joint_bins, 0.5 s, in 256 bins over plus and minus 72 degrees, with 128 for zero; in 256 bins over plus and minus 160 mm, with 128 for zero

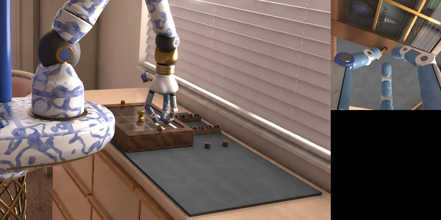R joints -2 29 14 124 -13 28 37, 424 95 111, 0 1 -100, 98 -18 0, 22, tips 0 -19 146, 16 9 146, -16 11 146. Torso joints 540. Base. Camera -324 -1386 614, 44 86 -27, 90 -44 7

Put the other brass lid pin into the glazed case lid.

129 125 128 132 129 123 129 50 128 127 128 130 129 128 125 128 128 128 128 128 128
